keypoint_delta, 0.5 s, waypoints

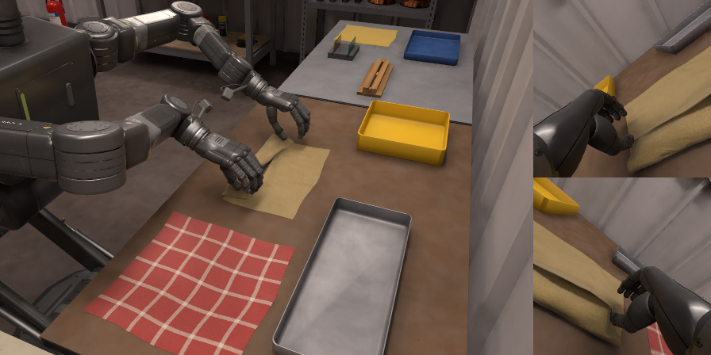R -44 569 755, 34 93 -15, 85 -37 -36, 36, tips 15 21 125, 21 72 126, 4 72 125, -13 72 122, -28 75 110. L 68 571 978, 34 93 -15, -85 37 37, 36, tips 15 -21 124, 21 -72 126, 4 -72 126, -12 -73 121, -28 -75 109. Base. Camera 607, 0 59 81, 100 0 0

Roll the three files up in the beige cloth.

R611474445419498537434536530t500500500i500500500m500500500r500500500l500500500 L600473449418498537433535530t500500500i500500500m500500500r500500500l500500500 B500500500
